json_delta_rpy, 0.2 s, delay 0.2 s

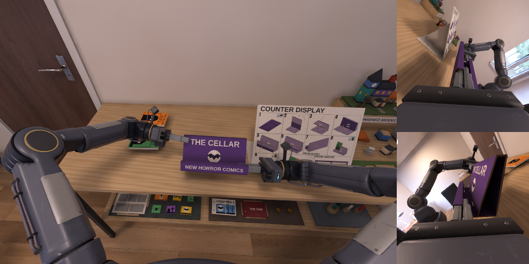R 440 -129 938, 1 100 2, 86 0 -52, 2. L 528 77 975, -12 -98 -12, -71 0 70, 2. Base. Camera 55 4 1481, 71 4 -70, 6 -100 0

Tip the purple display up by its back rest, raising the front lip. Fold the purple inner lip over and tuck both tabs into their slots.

{"right": {"position": {"x": 1.9, "y": 0.1, "z": -0.4}, "rotation": {"roll": 0.1, "pitch": -1.1, "yaw": 0.2}, "grip": 0.00}, "left": {"grip": 0.00}}
